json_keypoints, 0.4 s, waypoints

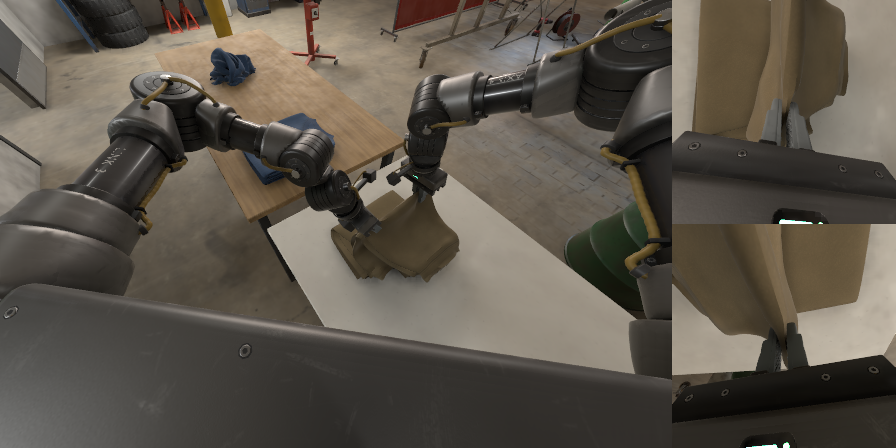R 563 -173 149, 6 -22 -97, 72 69 -11, 9. L 444 -50 146, 19 -54 -82, -78 -59 21, 8. Base. Head 8 58. Camera 119 9 659, 53 7 -85, 14 -99 0
{"right": {"points": [555.8, -147.4, 265.7, 552.7, -183.3, 150.3, 573.6, -163.4, 147.2]}, "left": {"points": [421.4, 15.1, 244.4, 433.3, -57.9, 149.0, 454.8, -41.6, 143.2]}, "base": [0.0, 0.0, 0.000], "head": [0.138, 1.011]}

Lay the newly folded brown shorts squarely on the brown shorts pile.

{"right": {"points": [594.4, -107.2, 216.3, 589.0, -146.9, 102.5, 607.5, -129.7, 98.5]}, "left": {"points": [470.0, 59.2, 191.6, 469.1, -21.3, 101.6, 490.0, -7.9, 93.2]}, "base": [-0.1, 0.0, 0.000]}
